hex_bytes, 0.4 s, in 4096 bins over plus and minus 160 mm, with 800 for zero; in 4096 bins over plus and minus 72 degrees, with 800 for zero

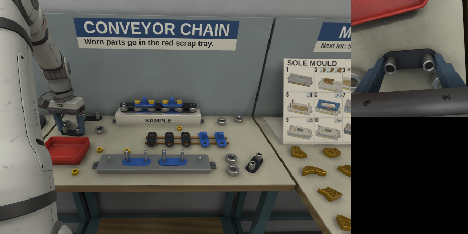R -368 436 660, 0 100 0, -99 0 15, 71. Camera 457, 1 50 87, 100 -2 0

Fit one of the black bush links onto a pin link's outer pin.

8CC69C54B8018017CC63D
